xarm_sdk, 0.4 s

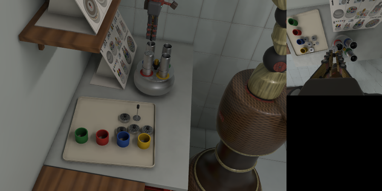R 590 -177 375, 0 1 -100, -35 -94 0, 10. Camera 883 1023 1168, -17 -70 -69, -98 15 9
arm.set_servo_cartesian([589.9, -176.9, 375.4, -179.7, 0.2, -20.7])
arm.set_gripper_position(65)

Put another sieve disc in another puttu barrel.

arm.set_servo_cartesian([582.8, -209.7, 365.3, -180.1, 0.0, -21.2])
arm.set_gripper_position(0)
